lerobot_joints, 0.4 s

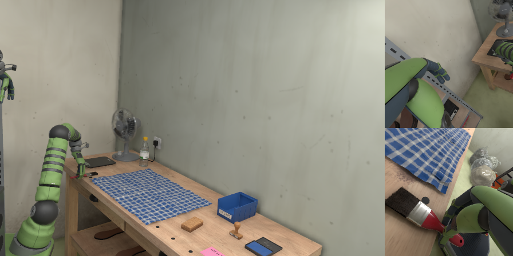R joints -27 34 -36 82 -13 97 148, 576 -314 9, 4 13 -99, -87 -48 -10, 18, tips 15 24 146, 23 57 143, 6 59 144. L joints -89 28 -60 34 -12 109 24, 361 20 508, 0 0 -100, -100 0 0, 118, tips 15 27 141, 23 -110 144, 6 -110 144. Torso joints 216. Camera -1447 -578 816, 95 -21 -21, -19 -98 10
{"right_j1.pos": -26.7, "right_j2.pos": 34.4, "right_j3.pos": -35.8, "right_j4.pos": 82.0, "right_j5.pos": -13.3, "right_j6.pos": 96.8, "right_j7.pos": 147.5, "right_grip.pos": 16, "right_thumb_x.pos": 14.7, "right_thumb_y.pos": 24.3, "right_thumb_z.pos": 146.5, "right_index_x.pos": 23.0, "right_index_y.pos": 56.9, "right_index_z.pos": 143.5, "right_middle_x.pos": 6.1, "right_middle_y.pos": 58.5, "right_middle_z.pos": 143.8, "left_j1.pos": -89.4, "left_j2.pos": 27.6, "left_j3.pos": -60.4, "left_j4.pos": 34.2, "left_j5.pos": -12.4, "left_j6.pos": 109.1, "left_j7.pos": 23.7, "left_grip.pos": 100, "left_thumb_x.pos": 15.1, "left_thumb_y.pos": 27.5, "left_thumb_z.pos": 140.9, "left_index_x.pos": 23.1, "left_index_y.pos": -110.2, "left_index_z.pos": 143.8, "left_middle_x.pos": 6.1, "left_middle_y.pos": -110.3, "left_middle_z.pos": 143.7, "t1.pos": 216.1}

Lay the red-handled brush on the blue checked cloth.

{"right_j1.pos": -27.0, "right_j2.pos": 33.9, "right_j3.pos": -36.0, "right_j4.pos": 81.4, "right_j5.pos": -14.0, "right_j6.pos": 97.3, "right_j7.pos": 147.2, "right_grip.pos": 3, "right_thumb_x.pos": 15.0, "right_thumb_y.pos": 31.8, "right_thumb_z.pos": 146.5, "right_index_x.pos": 22.6, "right_index_y.pos": 52.9, "right_index_z.pos": 142.2, "right_middle_x.pos": 6.0, "right_middle_y.pos": 54.4, "right_middle_z.pos": 142.4, "left_j1.pos": -89.5, "left_j2.pos": 27.6, "left_j3.pos": -60.4, "left_j4.pos": 34.2, "left_j5.pos": -12.4, "left_j6.pos": 109.1, "left_j7.pos": 23.7, "left_grip.pos": 100, "left_thumb_x.pos": 15.1, "left_thumb_y.pos": 27.5, "left_thumb_z.pos": 140.9, "left_index_x.pos": 23.1, "left_index_y.pos": -110.2, "left_index_z.pos": 143.8, "left_middle_x.pos": 6.1, "left_middle_y.pos": -110.3, "left_middle_z.pos": 143.7, "t1.pos": 216.1}
